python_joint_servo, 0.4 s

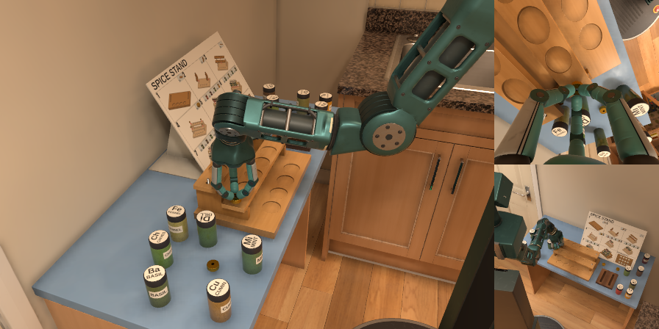R joints 5 20 80 -39 -90 -106, 501 -108 95, 0 0 -100, -12 99 0, 8, tips 0 -12 152, 10 6 152, -11 6 152. Torso joints 829. Base. Camera 446 626 680, 3 -82 -57, -100 -2 -3
arm.servo_j([0.090, 0.351, 1.392, -0.682, -1.566, -1.844])
arm.gripper.move(0.008)
arm.move_thumb(0.000, -0.012, 0.152)
arm.move_index(0.010, 0.006, 0.152)
arm.move_middle(-0.011, 0.006, 0.152)
torso.move(0.829)
base.move(0.000, 0.000, 0.000)

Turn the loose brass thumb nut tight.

arm.servo_j([0.141, 0.246, 1.549, -0.463, -1.270, -2.407])
